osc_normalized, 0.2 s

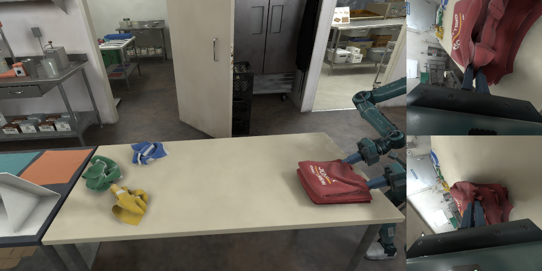R 497 -67 870, 87 1 -49, -49 2 -87, 5. L 498 73 869, 86 -14 -49, -50 -5 -86, 7. Base. Camera 1127 669 1524, -2 -85 -53, -100 6 -5

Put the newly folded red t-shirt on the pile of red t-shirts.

[-0.008, -0.015, -0.002, 0.014, 0.002, -0.013, 1.00, -0.011, 0.015, -0.007, -0.015, 0.002, 0.014, 0.93, 0.000, 0.000, 0.000]
